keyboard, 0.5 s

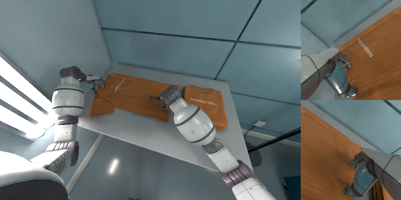R 107 584 463, 0 100 1, 28 -1 96, 69, tips 21 13 153, 30 103 155, 5 103 154. L -423 584 636, -1 100 1, -29 1 -96, 69, tips 21 -13 153, 30 -103 155, 5 -103 154. Base. Head 17 49. Camera 624, 0 75 66, 100 0 0

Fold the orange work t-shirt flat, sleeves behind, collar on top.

R> a1 f11 z3 L> f9 s1 z3
